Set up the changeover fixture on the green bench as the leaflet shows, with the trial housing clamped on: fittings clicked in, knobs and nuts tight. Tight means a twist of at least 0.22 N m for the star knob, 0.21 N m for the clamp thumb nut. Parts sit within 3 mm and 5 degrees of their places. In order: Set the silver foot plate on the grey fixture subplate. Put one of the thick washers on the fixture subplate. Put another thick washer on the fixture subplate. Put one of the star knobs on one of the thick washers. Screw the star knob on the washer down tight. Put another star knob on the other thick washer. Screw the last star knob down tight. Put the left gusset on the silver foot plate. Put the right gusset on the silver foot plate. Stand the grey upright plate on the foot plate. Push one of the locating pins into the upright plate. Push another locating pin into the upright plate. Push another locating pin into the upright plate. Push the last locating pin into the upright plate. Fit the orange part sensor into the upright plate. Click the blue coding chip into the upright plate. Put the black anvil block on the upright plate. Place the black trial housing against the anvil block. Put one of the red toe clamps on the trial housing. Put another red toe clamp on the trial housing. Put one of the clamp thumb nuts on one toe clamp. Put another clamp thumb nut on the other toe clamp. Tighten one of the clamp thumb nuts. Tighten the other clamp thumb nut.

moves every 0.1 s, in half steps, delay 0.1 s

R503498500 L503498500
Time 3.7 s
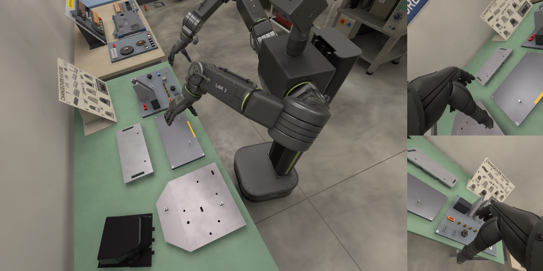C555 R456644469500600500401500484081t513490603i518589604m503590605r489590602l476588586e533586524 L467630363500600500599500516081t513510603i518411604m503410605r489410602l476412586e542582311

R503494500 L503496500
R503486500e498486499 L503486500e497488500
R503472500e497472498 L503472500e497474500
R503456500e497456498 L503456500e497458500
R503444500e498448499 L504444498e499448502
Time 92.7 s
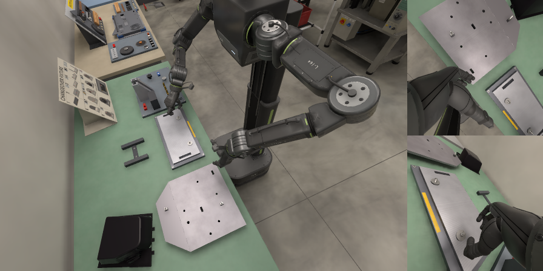C555 R444684419502600494438496421024t513514591i514564591m505537562r492533556l482533550e456640517 L494669345447548569496417555081t513511603i517411604m503410605r489410602l476412586e580588330

hold
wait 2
Rt500499503i499503505
Rt501493510i499510511
Rt502483513i499519512
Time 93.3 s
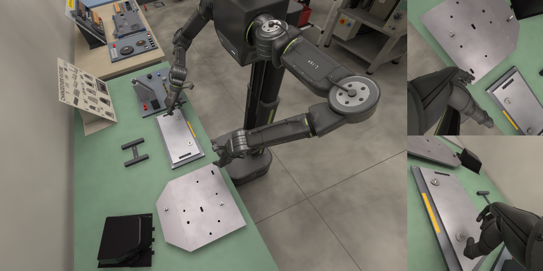C555 R444684419502600494438496421026t513513593i513567595m505537562r492533556l482533550e456640517 L494669345447548569496417555081t513511603i517411604m503410605r489410602l476412586e580588330

Rt501478509i500520507
Rt500483503
Rt498491499
hold
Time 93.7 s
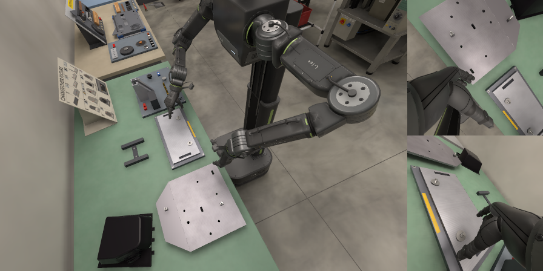C555 R444684419502600494438496421060t514490604i513589604m505537562r492533556l482533550e456640516 L494669345447548569496417555081t513511603i517411604m503410605r489410602l476412586e580588330

hold
R497496522500496500500t499502501i500493502
R492492543502492501500t500508501i500487501e491474540
R486488576502488501500t500511501i500485501e491454572
R480484601502484501500t500511501i500489500
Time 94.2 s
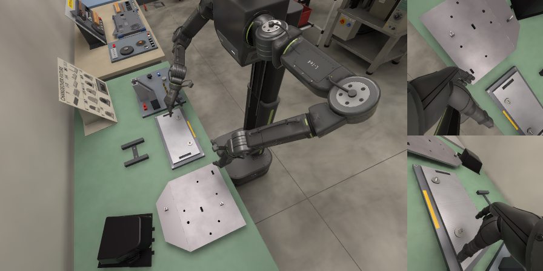C555 R443683423502600494440496420052t513493604i513578606m505537562r492533556l482533550e456638519 L494669345447548569496416555081t513511603i517411604m503410605r489410602l476412586e580588330

R477482619503480502500
R477480626503478502500t500504499i500495500
R476480627504478501500t500504498i500496500
R475478629504478501500t500507499i500496500
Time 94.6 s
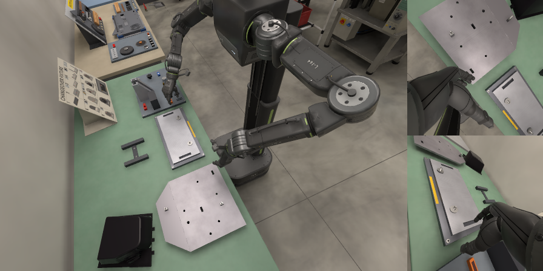C555 R439681442501600496450497414037t513504605i513570605m505537562r492533556l482533550e456627536 L494669345447548569496417555081t513511603i517411604m503410605r489410602l476412586e580588330

R475478629504478501500t500501500i500497500r500500499
R475478629504478501500t500505500i501491499m500500498r500500498l501500499
R475480629504480501500i500499500m500500501r499500500l501500500
R474486626503480502500i500498500m500500501
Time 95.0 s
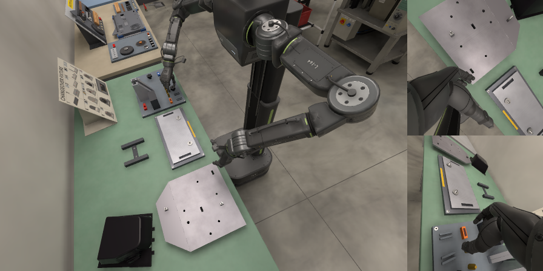C555 R435677463501600499461499408029t513509605i513563605m505537561r492533555l482533549e460611552 L494669345447548569496417555081t513511603i517411604m503410605r489410602l476412586e580588330

R478510607502482501500i500504500m500500501r500500501
R484536582502486501500i500503500
R490552549
R495554524
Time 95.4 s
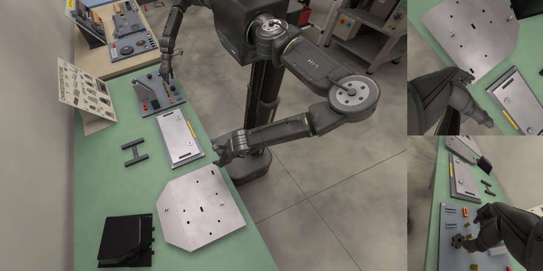C555 R432680480500600500471500404027t513512604i513566605m505537562r492533556l482533550e466600560 L494669345447548569496417555081t513511603i517411604m503410605r489410602l476412586e580588330

R500538510
hold
hold
hold
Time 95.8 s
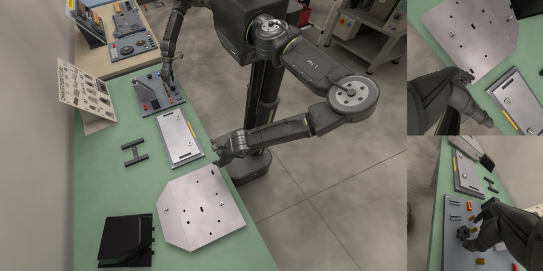C555 R431686481500600500471500404028t513512604i513567605m505537562r492533556l482533550e466602560 L493669345447548569496417555081t513511603i517411604m503410605r489410602l476412586e580588330

hold
hold
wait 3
R501498498
hold
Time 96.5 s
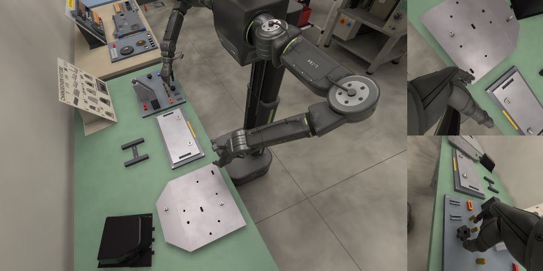C555 R431686481500600500471500404028t513512604i513567605m505537562r492533556l482533550e466602560 L493669345447548569496417555081t513511603i517411604m503410605r489410602l476412586e580588330

hold
hold
R502512501
R501524498
R501534498
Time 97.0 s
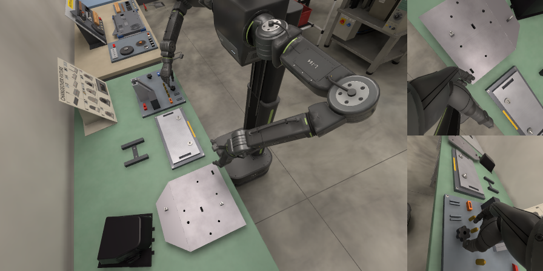C555 R431686481500600500471500404028t513512604i513567605m505537562r492533556l482533550e466603559 L493669345447548569496417555081t513511603i517411604m503410605r489410602l476412586e580588330

R501536498t500503500i500497500
R500534500t500505500i500495500
R502528501t500505500
R503518500t500505500i500495500
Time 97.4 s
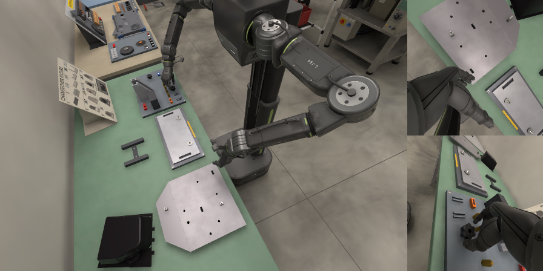C555 R431692481500600500471500404024t513514605i513564605m505537562r492533556l482533550e465606558 L493669345447548569496417555081t513511603i517411604m503410605r489410602l476412586e580588330

Rt500504500i500495500
R502502501t500504500i500495500
Rt500504500i500495500
Rt500501500i500498500
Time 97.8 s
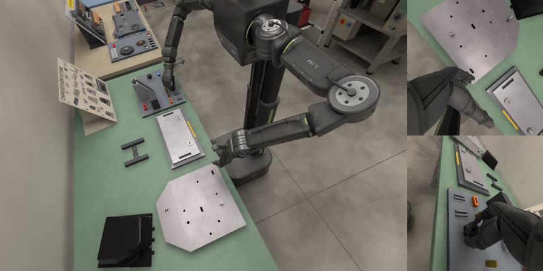C555 R431694481500600500471500404017t513518605i513559606m505537562r492533556l482533550e464608557 L493669345447548569496417555081t513511603i517411604m503410605r489410602l476412586e580588330

Rt500507498i501493498m500500499r500501499
Rt500511497i501488497m500500497r500500497l500500498
Rt500512497
R502492501t501509498i501491498m500500497l500500498
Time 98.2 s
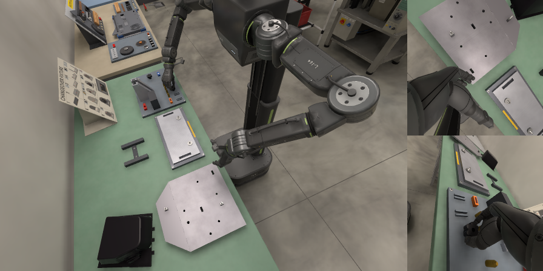C555 R431694481500600500471500404015t513520604i513557605m505537561r492534554l482533549e464608557 L493669345447548569496417555081t513511603i517411604m503410605r489410602l476412586e580588330

R502476501m500500497r500500498l500500498
R502452501r500500498
R503426500m500500497r500500498l500500498
R509418477498500499500
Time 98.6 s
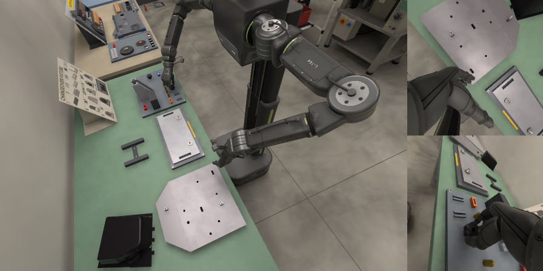C555 R431691481500600500471500404014t513520604i513557605m505537557r492533552l482533547e465606558 L493669345447548569496417555081t513511603i517411604m503410605r489410602l476412586e580588330

R519428442t500510498i501490497m500500498r500500498l500501498
R529450408500502500500t500512497i501488496m500500498r500500498e471524472
R535472385500504500500t500510498i501490497m500500498l500501498e458548453
R539484373r500501498
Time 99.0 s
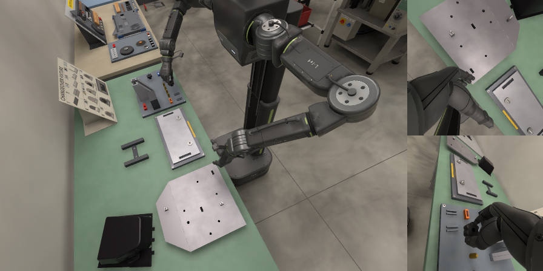C555 R433679473500600500471500404014t513520604i513557605m505537555r492533549l482534544e464604558 L494668345447548569496417555081t513511603i517411604m503410605r489410602l476412586e580588330

R541490370498504499500t501509498i502492498m500501499
R544492369m500501499l500501499
R544492369499504502500t501512498i501489498r499501499
R544494369499504502500t501510498i501490498
